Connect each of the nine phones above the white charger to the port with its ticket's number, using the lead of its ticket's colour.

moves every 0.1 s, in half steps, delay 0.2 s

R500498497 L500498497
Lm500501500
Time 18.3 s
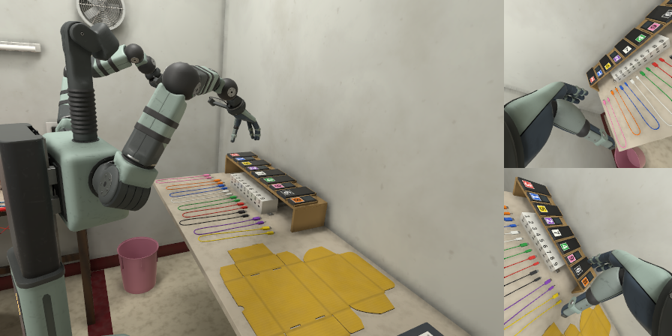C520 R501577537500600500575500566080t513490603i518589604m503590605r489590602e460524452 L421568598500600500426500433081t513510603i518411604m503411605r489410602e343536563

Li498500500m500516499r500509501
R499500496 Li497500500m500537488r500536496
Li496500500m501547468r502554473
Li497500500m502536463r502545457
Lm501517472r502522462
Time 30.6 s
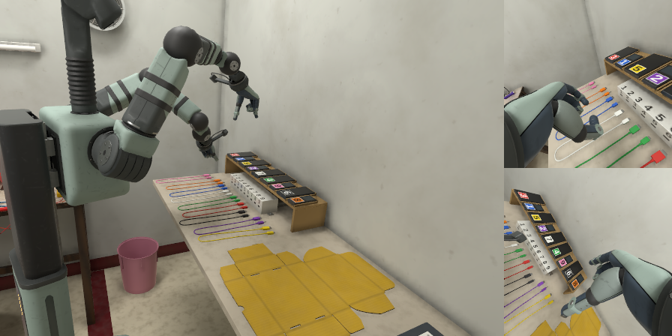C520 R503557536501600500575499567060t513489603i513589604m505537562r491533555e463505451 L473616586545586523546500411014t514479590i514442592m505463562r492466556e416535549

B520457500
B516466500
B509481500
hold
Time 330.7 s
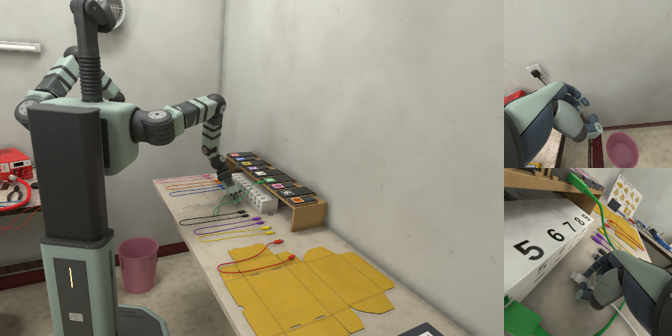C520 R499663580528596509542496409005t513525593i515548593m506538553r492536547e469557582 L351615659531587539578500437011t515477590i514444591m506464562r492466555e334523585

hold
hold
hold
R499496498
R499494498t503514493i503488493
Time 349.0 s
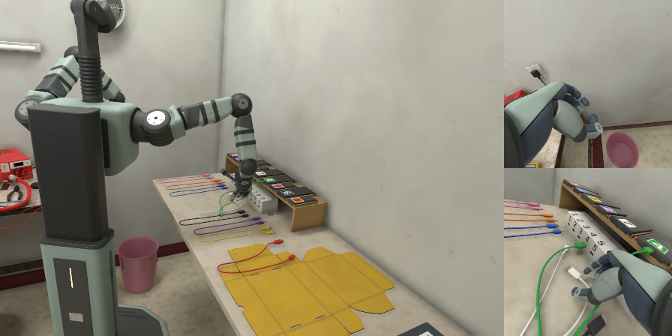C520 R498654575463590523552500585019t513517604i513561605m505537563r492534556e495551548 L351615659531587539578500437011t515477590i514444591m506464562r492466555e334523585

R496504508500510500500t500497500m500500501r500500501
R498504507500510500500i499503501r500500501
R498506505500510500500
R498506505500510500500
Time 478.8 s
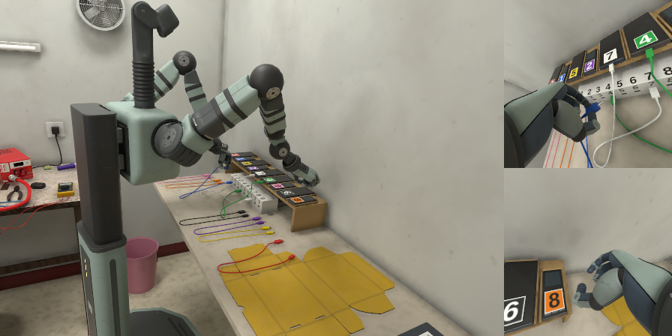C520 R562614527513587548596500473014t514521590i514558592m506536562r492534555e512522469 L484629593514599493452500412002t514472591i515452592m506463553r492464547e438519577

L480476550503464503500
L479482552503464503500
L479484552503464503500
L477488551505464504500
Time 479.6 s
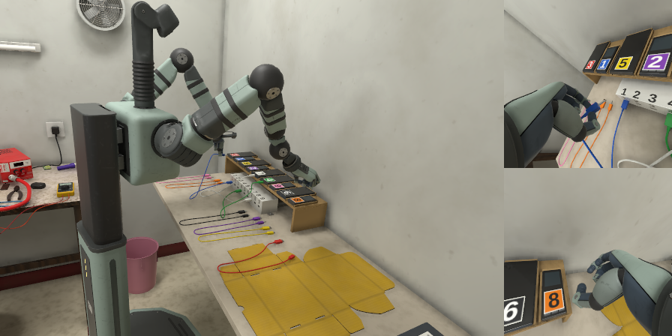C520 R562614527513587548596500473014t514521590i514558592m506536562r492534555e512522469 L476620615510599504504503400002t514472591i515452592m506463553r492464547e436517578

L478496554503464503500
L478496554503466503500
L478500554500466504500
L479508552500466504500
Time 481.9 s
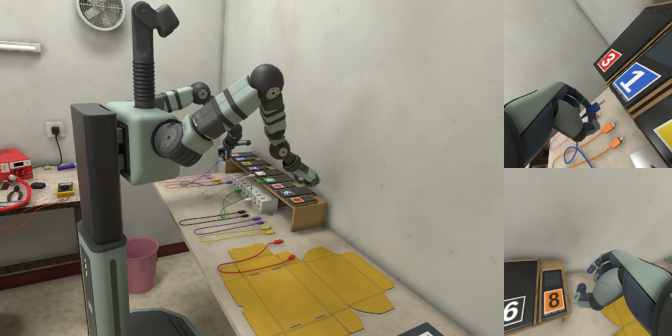C520 R562614527513587548596500472014t514521590i514558592m506536562r492534555e512522469 L479638646500600508555507417002t514472591i515452592m506463553r492464547e452548589

L504498500501500498500
L507498499502502496500
L507500499503502497500
L507500499503502497500
L507498499502500496500
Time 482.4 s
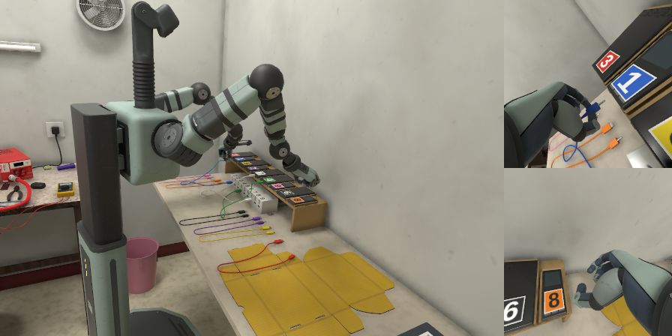C520 R562614527513587548596500472014t514521590i514558592m506536562r492534555e512522469 L481638646501600508554506416002t514472591i515452592m506463553r492464547e452548589

L509498500502500496500
L507500499502502496500
L504498502
L503498503
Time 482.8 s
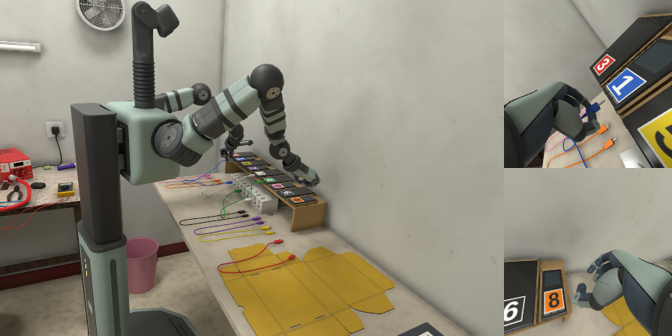C520 R562614527513587548596500473014t514521590i514558592m506536562r492534555e512522469 L483638646503599510554507416002t514472591i515452592m506463553r492464547e453549588

L501500503
L499500502
hold
L497500501
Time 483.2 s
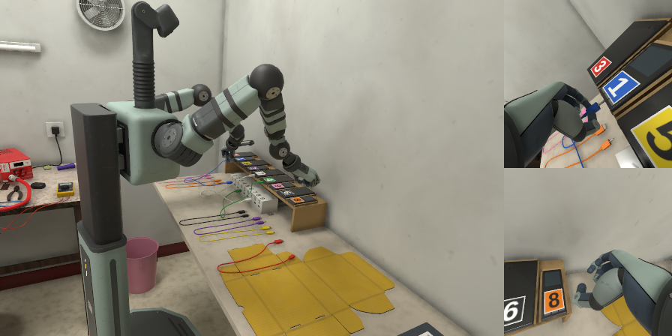C520 R562614527513587548596500473014t514521590i514558592m506536562r492534555e512522469 L484638646504599511553507416002t514472591i515452592m506463553r492464547e453550588

hold
L497500501t503484491
hold
L499500502
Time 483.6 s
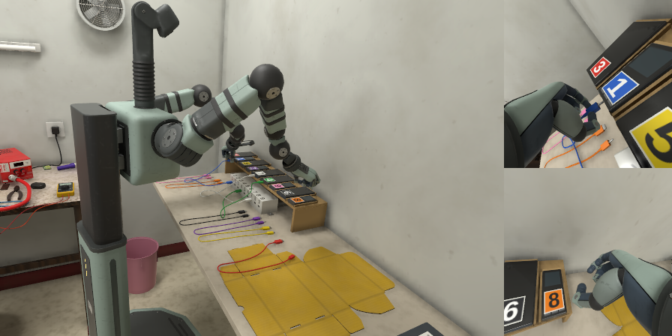C520 R562614527513587548596500473014t514521590i514558592m506536562r492534555e512522469 L485638647504599511553507416002t514472591i515452592m506463553r492464547e453550588

L501498503
L501498503
L503498503
L505498504
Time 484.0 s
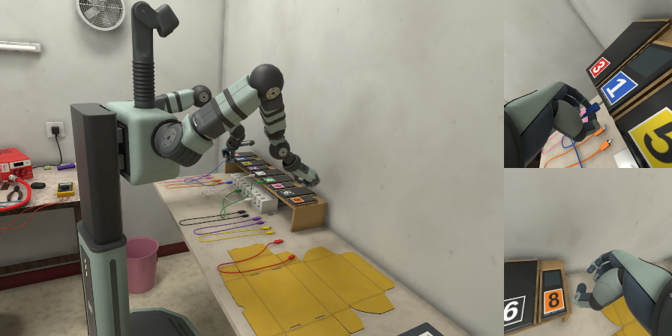C520 R561614527513587548596500472014t514521590i514558592m506536562r492534555e512522469 L485638647504599510553507416002t514472591i515452592m506463553r492464547e453551588

L506498505
L506498505
L505498504
L503500503
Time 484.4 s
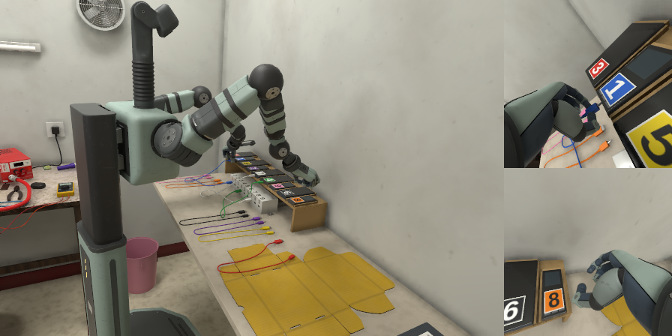C520 R561614527513587548596500473014t514521590i514558592m506536562r492534555e512522469 L486638647504599510553507416002t513472590i515452592m506463553r492464547e454552588

hold
hold
hold
L504498502
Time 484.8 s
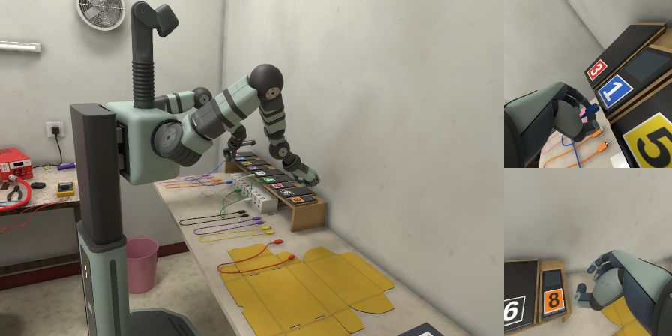C520 R561614527513587548596500473014t514521590i514558592m506536562r492534555e512522469 L487638648504599510553507416002t513472590i515452592m506463553r492464547e454553588

L507498503
L511498505
L511498505t506484491
L505498502
L498498499
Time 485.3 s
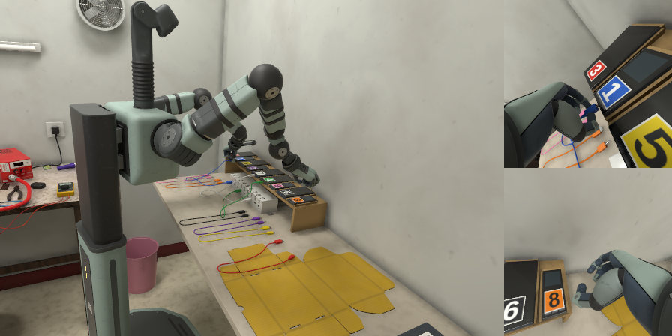C520 R561614527514587548596500473014t514521590i514558592m506536562r492534555e512522469 L487638648504599510554507416002t512472590i515452592m506463553r492464547e454554587

L493496497
L490498498t504487494i503512493
Lt500495498i501504498
Lt498500500i500499500
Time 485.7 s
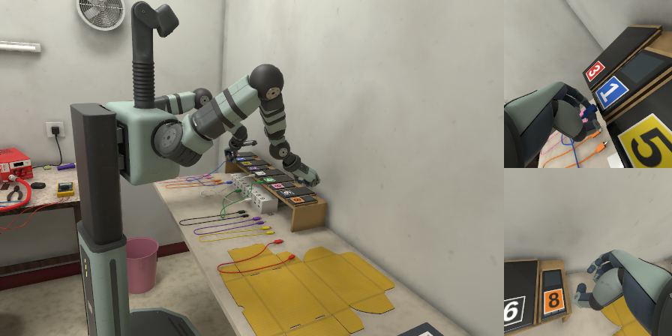C520 R562615527513587548596500472014t514521590i514558592m506536562r492534555e512522469 L488638648504599510553507416002t515472591i515452592m506463553r492464547e454553587

Lt498501500
Li500499500
Lt500501500i500499500
Lt500503500i500497500
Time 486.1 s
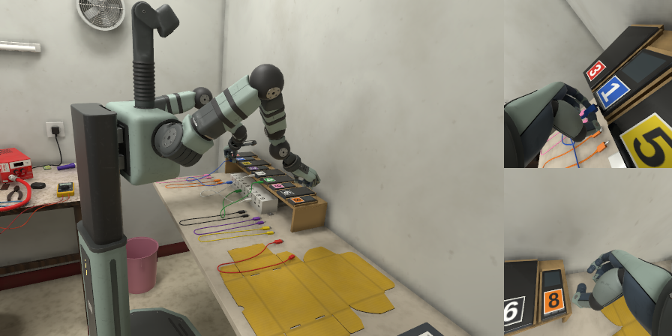C520 R562614527513587548596500472014t514521590i514558592m506536562r492534555e512522469 L487638648504599511553507416004t513473591i515451592m506463553r492464547e454553588

Lt500505500i499495500
Lt500504499m500500501r500500501
Lt501500499m500501505r500501504
Lt501498500i500499499m500500505r500502505
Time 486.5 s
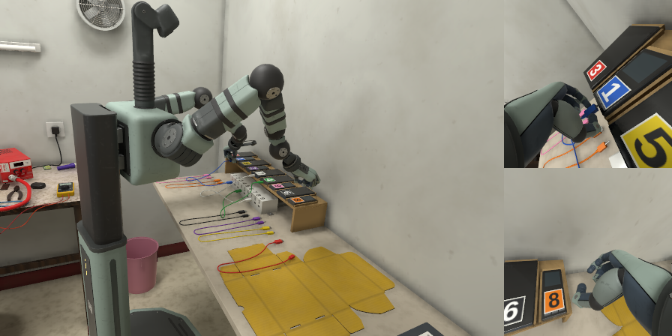C520 R562614527513587548596500473014t514521590i514558592m506536562r492534555e512522469 L487638648504599511553507416008t513476591i515448592m506463553r492464547e454553588

Lm500500505r500502506
L496498500501500498500m500500505r500501505
L490500498505502489500
L486502496507506479500m499500503
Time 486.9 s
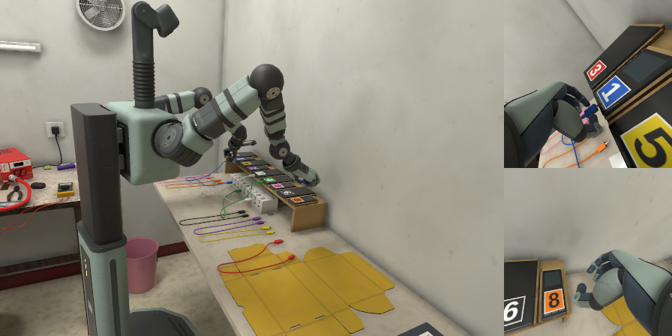C520 R562614527513587548596500473014t514521590i514558592m506536562r492534555e512522469 L487638648504599511553507416009t514476591i515446592m506463558r492466552e454553587

L485502495509508475500r500500501
L485502495509506475500
L487504494507506475500
L487504494507508475500
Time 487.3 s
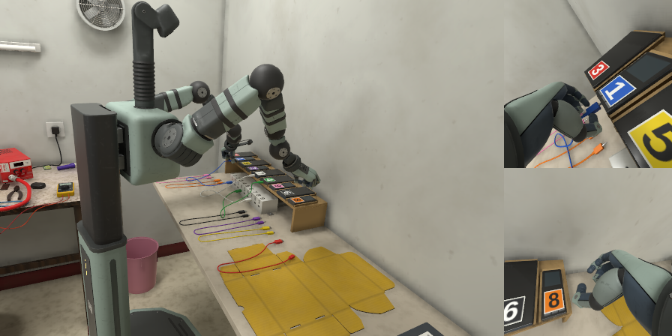C520 R561614527513587548596500473014t514521590i514558592m506536562r492534555e512522469 L486639647517597515551505414009t514476591i515445592m505463562r492466555e450546591

L486502496510508474500
L487504494509506475500
L491502496505504485500
L496500498
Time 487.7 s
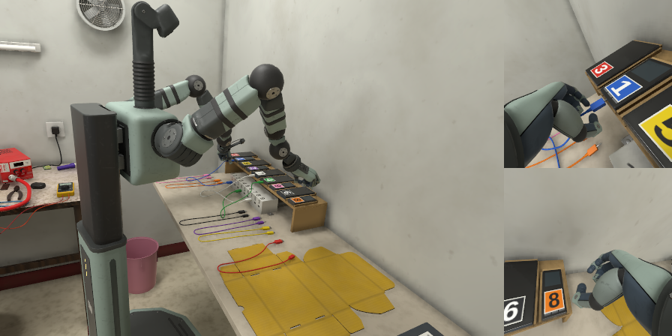C520 R562614527513587548596500473014t514521590i514558592m506536562r492534555e512522469 L484640646536591520547501412009t514476591i515445592m505463562r492466555e446541595

hold
hold
L497498501t500499500i500502500
L495498502t500496500i500505500
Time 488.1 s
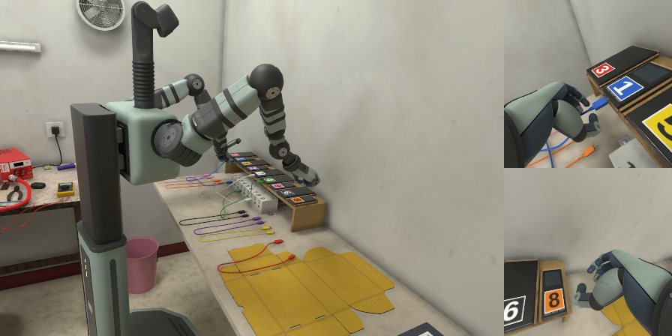C520 R561614527513587548596500472014t514521590i514558592m506536562r492534555e512522469 L483640646542588521545500411009t514476591i515445592m505463562r492466555e444541596

hold
Li500505500
Lt500498500i500504500
hold
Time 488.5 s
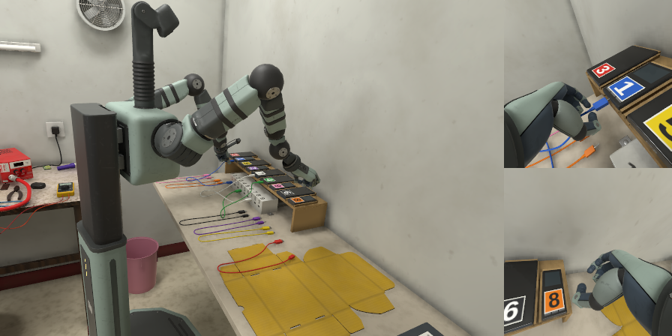C520 R561614527513587548596500473014t514521590i514558592m506536562r492534555e512522469 L483640646542588521545500411004t514472591i515449592m505463562r492466555e444541596

L498496499t500498500i500502500
L500496500t500500499i500502499
L504494500500496500500t501494496i502508496m500500499r500500499
L508494501500492500500t500498500i500501500m500500501r500499500
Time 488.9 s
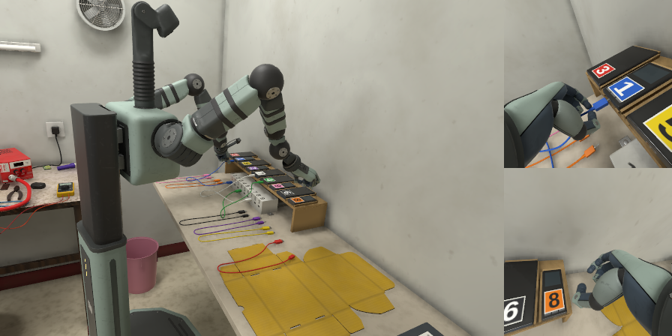C520 R562614527513587548596500473014t514521590i514558592m506536562r492534555e512522469 L483640646542588521545500411000t514471591i515452592m505463562r492466555e444541596

L508498501500490500500t501497499i501503499m501500500
L510498502501490498500t501497499i500503499m500500498r500500498
L511498505501490498500t501497499m500500497
L515498507501490498500
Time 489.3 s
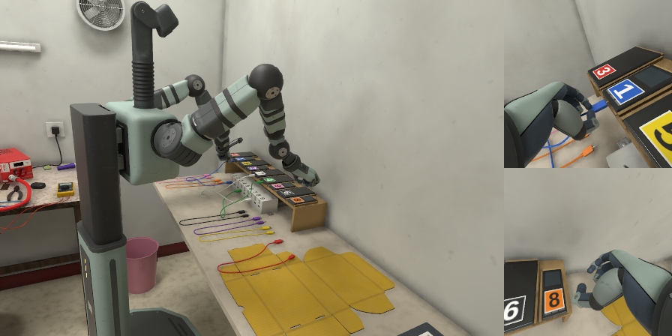C520 R561614527514587548596500473014t514521590i514558592m506536562r492534555e512522469 L484639646540588523551500414000t514468590i516454591m505463562r492466555e445542595

L516498507501490498500t502496499i501504498m500500497r500500498
L518498508501492498500t502497499r500500498
L518498508501496498500t502498499i501503499m500500497r500500498
Lr500500498
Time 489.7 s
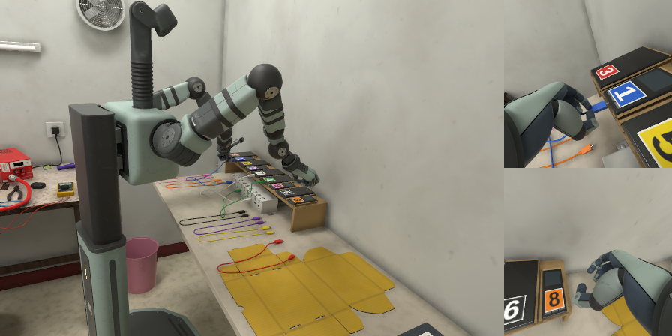C520 R561614527514587548596500473014t514521590i514558592m506536562r492534555e512522469 L484639646538588527557500418000t513468589i516454591m505463558r492466552e447544594

L513498506501506498500m500500498r500499498
L507498503501514498500t502496499i500504499m500499498
L502498501501516498500i500505499r500499498
L498496499501516498500m500499498
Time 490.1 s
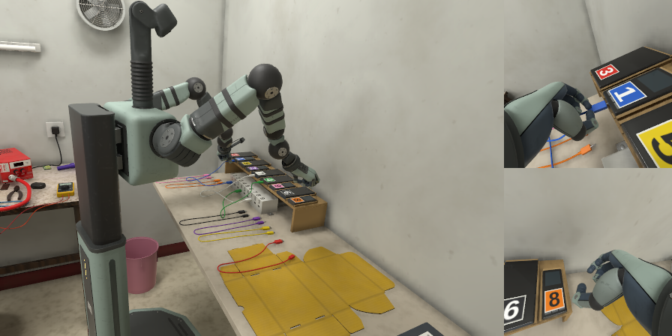C520 R561614527514587548596500473014t514521590i514558592m506536562r492534555e512522469 L485639647538589526556500417000t513469589i516454590m505463556r492466550e447544594

Lr500499498
L501498498t502497499i501503499
L501498498m500500501
Lt501498499i500502499m500501502r500500502
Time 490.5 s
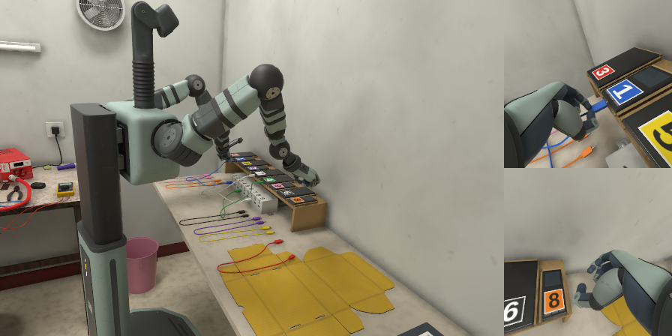C520 R562614527513587548596500472014t514521590i514558592m506536562r492534555e512522469 L484639646541588523549500413000t514469590i516455591m505462553r492464548e445542595

Lt501499500i500501500m500501503r500501503
L500500500500496500500m500501503r500501503
L501500498500492500500m500500503r500501503
L503500499500490500500m500500503
L505500502500490500500m500500503r500501502
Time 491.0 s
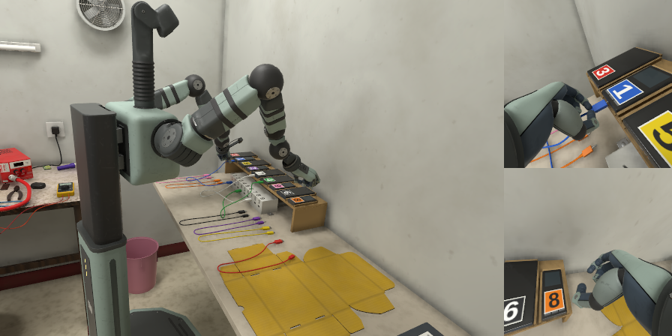C520 R561614527514587548596500472014t514521590i514558592m506536562r492534555e512522469 L484639646541588524550500413000t514469590i516455591m505463556r492465550e446542595

L507500503500490500500t501500500r500500502
L511500505501490498500i500501500
L513500506501490498500m500500501r500500501
L516500507499490497500
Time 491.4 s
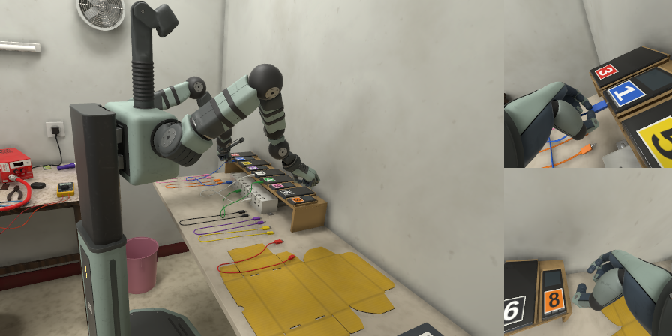C520 R561614527514587548596500473014t514521590i514558592m506536562r492534555e512522469 L485639646538589526556500417000t514469590i516455591m505463559r492466553e447544594

L518500508499490497500
L520500509501492498500m500500501
Li500501500r500500501
L515500507501498498500t502499500
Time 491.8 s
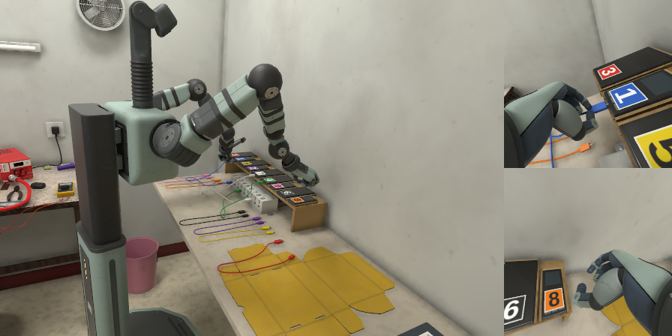C520 R561614527514587548596500473014t514521590i514558592m506536562r492534555e512522469 L485639646537589529562500422000t512469590i516454591m505464560r492466554e448546593

L514500508t502498500i500503500m500500499r500500499
Li501504499m500500498r500500498
Lt503497499m500500497
Lr500500498
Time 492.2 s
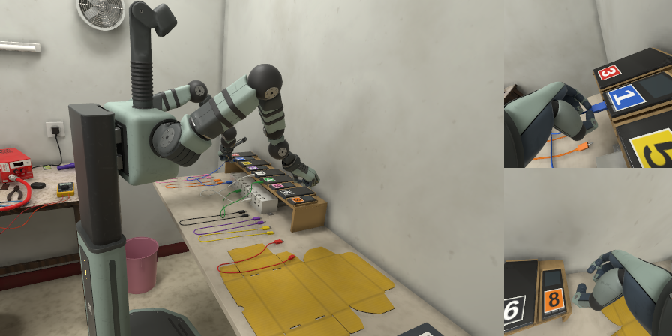C520 R561614527514587548596500473014t514521590i514558592m506536562r492534555e512522469 L486639647535589530565500424000t512468589i516454591m505464561r492466554e449547593

L514500508501504498500m500500498r500500498
L510500507501510498500m500500498
L506500505501516498500
L501500503501520498500m500499498r500499498
L496500498499522497500
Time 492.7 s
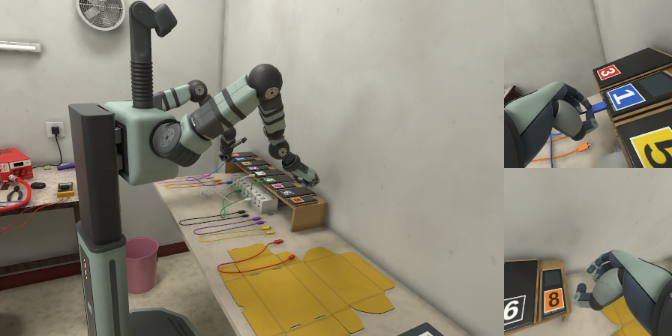C520 R561614527514587548596500473014t514521590i514558592m506536562r492534555e512522469 L485639647536588529563500422000t513468590i516454591m505464557r492466551e449546593

L496500498498514499500
Lt501498499
L498498499t501499500i500502500m500500501r500500501
Lm500501502r500500502
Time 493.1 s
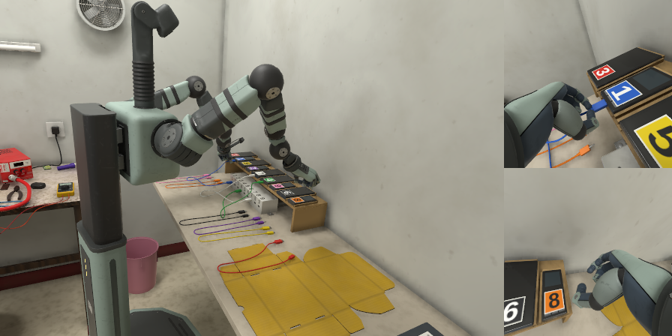C520 R562614527513587548596500472014t514521590i514558592m506536562r492534555e512522469 L485639646540588524552499415000t514468590i516455591m505463555r492465549e446543595

Li500501500
Lt500501500i499499500m500500503r500501502
Lt500504500i499494500m500500504r500501503
Lt500506501i499492500m500500504r500501504
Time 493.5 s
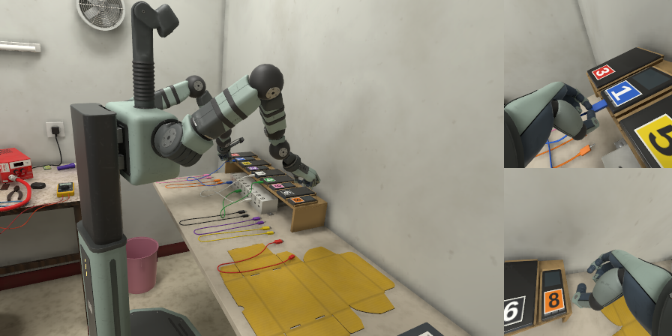C520 R562614527514587548596500472014t514521590i514558592m506536562r492534555e512522469 L485639646540588524552499415000t514469590i516455592m505464557r492465551e446542595

Lt500506500i499493500m500501503
Lm500500502r500500502
hold
hold
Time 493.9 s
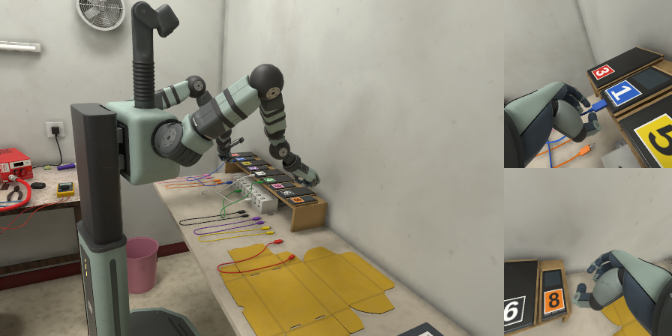C520 R562614527513587548596500472014t514521590i514558592m506536562r492534555e512522469 L485639646540588524552499415006t514474590i515447592m505464561r492466555e446542595

L496498500
L488488497
L476478494
L459468484
R494498499 L444462474
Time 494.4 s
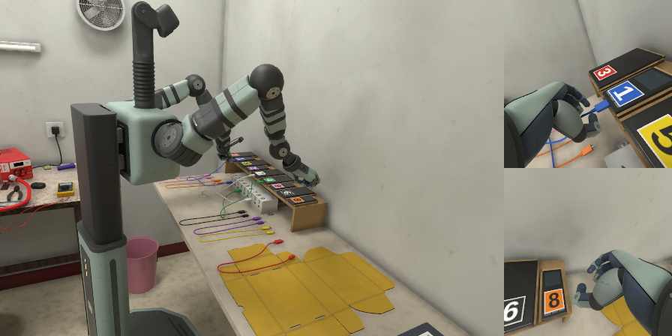C520 R562614527513587548596500473014t514521590i514558592m506536562r492534555e512522469 L484638646540588524552499415008t514475590i515446592m505464562r492466555e445541595

R480504504497506501500 L435454468503494499500
R466512511496514500500 L434448466503488497500
R447522520491522500500 L457442478502486496500
R433530527489530504500 L484440493501486498500t500502500i500498500
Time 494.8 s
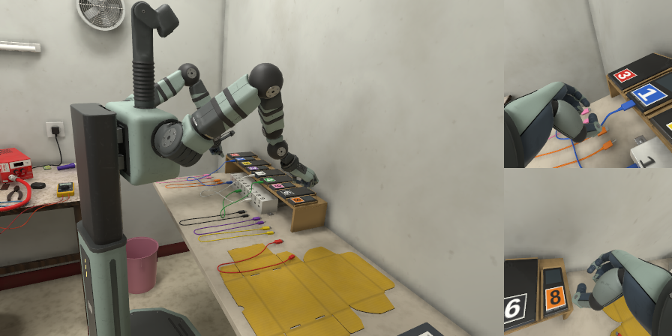C520 R560615527514587547596500471014t514521590i514558592m506536562r492534555e512521471 L474630641540588526554500416008t514475590i515446592m505464562r492466555e440531594

R424534532489534506500 L499446502501488498500
R421534530489536506500 L508456501501492498500i500498500
R421534528489536506500 L506474501
R421536528490536507500
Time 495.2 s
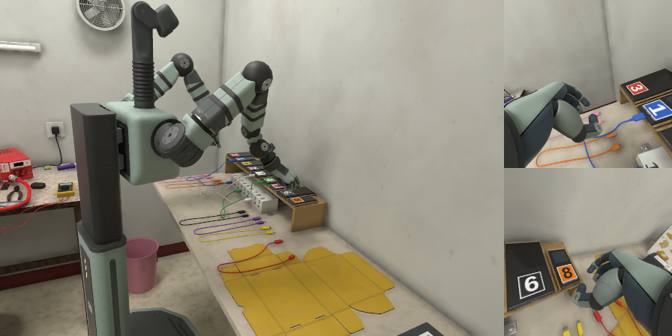C520 R547622532520591537588500452014t514521590i514558592m506536562r492534555e507521497 L469618638540587531562500421010t514477590i515445592m505464562r492466555e434521590

R421538530490536507500
R423540529491534509500
R429546527491534509500
R436556524491534509500
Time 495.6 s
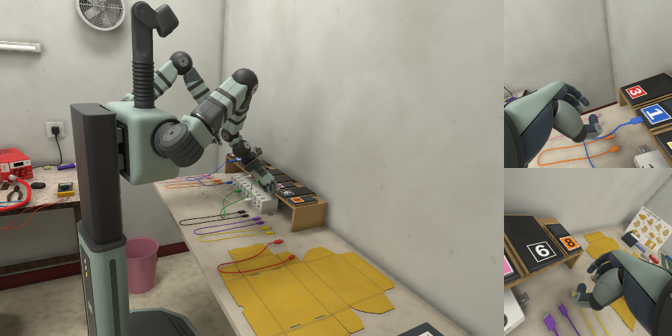C520 R527631540524595522569500428014t514521590i514558592m506536562r492534555e497528519 L470614639539586531563500422011t514477590i515444592m505464562r492466555e433520588

R452570518493534510500
R471578511495532511500
R488574503497518507500
R496566498
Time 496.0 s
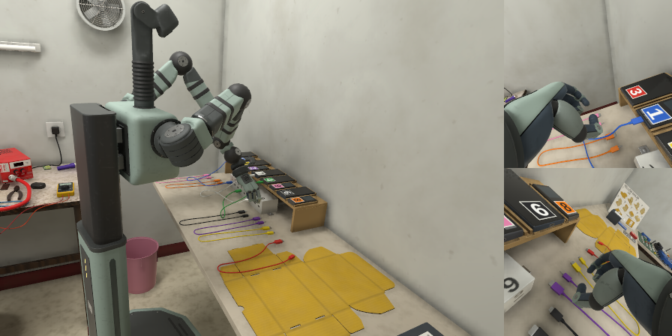C520 R515643544521597512551499414014t514521590i514558592m506536562r492534555e493541532 L470615639539586531563500422011t514477590i515444592m505464562r492466555e433520588

R499550497
R499534497
R499516497
R501504498
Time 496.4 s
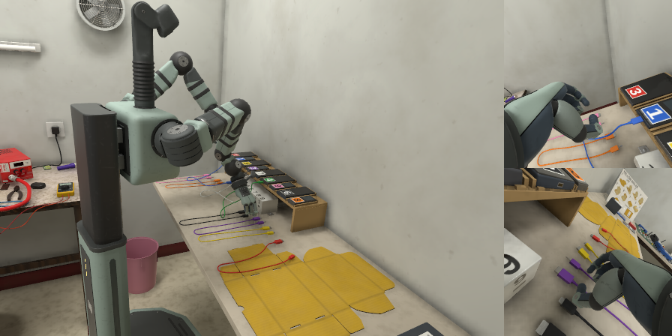C520 R514659545519598509544500410014t514521590i514558592m506536562r492534555e494554537 L470615639539586531563500422011t514477590i515444592m505464562r492466555e433520588

hold
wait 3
L500498496
R502498496 L502498496
L502498496
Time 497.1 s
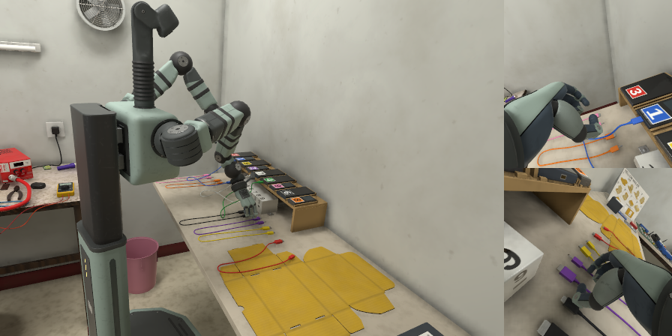C520 R514660545519598509544500410014t514521590i514558592m506536562r492534555e494556537 L470615639539586531563500422011t514477590i515444592m505464562r492466555e433520588

hold
hold
hold
R505502502
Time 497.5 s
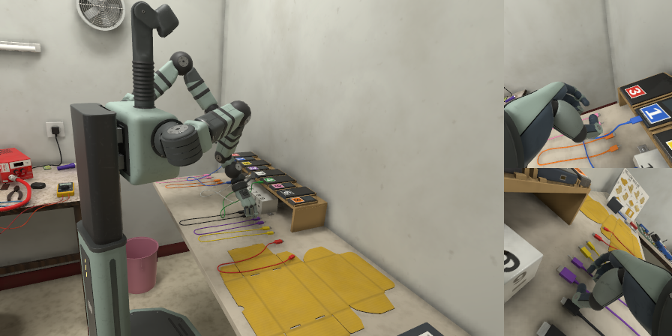C520 R514660544519598509544500410014t514521590i514558592m506536562r492534555e494556537 L470615638539586531563500422011t514477590i515444592m505464562r492466555e433520588

R510506507
R514512508500498500500e506520501
R514516508500496500500e509526500
R509516504e510524498
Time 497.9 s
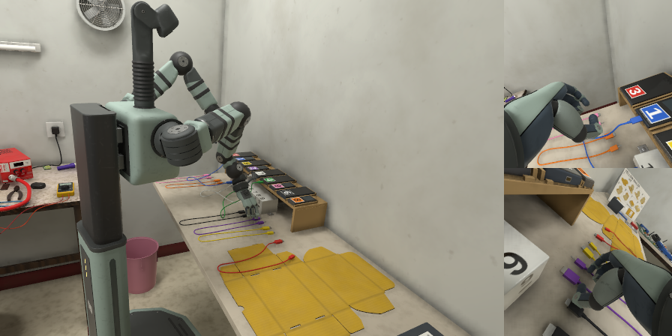C520 R516661546519598509544500410014t514521590i514558592m506536562r492534555e494557537 L470615638539586531563500422011t514477590i515444592m505464562r492466555e433520588

R503512499e507522499
R499510497
R499508497
R498506499
